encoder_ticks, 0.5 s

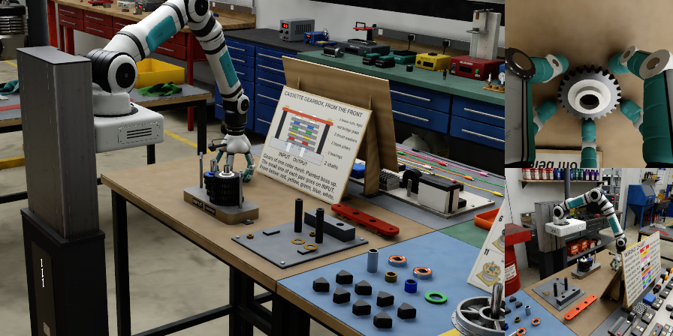R joints -17 58 93 0 29 -22, 585 167 7, 0 0 -100, 77 64 0, 76, tips 0 -47 147, 44 -15 147, 27 37 147, -27 37 147, -44 -15 147. Torso joints 839. Base. Camera -803 -1834 817, 56 77 -31, 81 -59 2
1849,2704,3110,2054,2377,1793,76,0,-47,147,44,-15,147,27,37,147,-27,37,147,-44,-15,147,839,0,0,2048

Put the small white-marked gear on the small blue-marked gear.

1849,2706,3108,2053,2376,1794,60,0,-36,147,36,-12,147,23,31,147,-22,30,147,-36,-12,147,839,0,0,2048
